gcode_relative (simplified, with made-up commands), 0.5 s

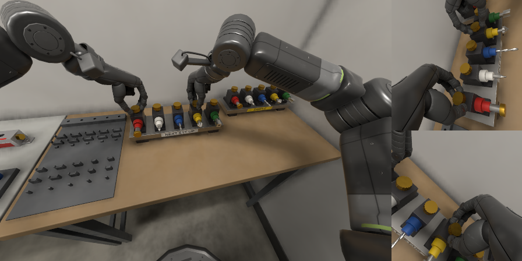R 579 -134 105, 0 0 -100, 98 18 0, 19, tips 13 30 124, 24 63 125, 7 64 125, -10 41 57, -22 41 52. L 580 62 106, 0 1 -100, -62 79 1, 19, tips 17 -30 124, 23 -64 125, 6 -63 125, -10 -41 57, -22 -41 52. Base. Head -15 31. Camera 218 -23 362, 66 -22 -72, -24 -97 7

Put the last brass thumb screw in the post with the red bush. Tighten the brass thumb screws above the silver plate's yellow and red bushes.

T1 G91 G1 X0.1 Y0.4 Z0.2 A0.0 B-0.3 C-35.0 S5.6
T1 M100 (thumb) -4.3 -12.1 3.0
T1 M100 (index) 1.4 5.2 1.6
T1 M100 (middle) 0.1 5.4 2.3
T1 M100 (ring) 0.3 1.0 -0.9
T1 M100 (little) -0.7 0.1 0.1
T2 G91 G1 X0.0 Y0.3 Z0.0 A-0.3 B-0.4 C-34.9 S16.6
T2 M100 (thumb) 2.3 10.2 2.9
T2 M100 (index) 0.5 -6.2 1.9
T2 M100 (middle) -0.3 -4.5 1.6
T2 M100 (ring) 0.1 -0.2 0.5
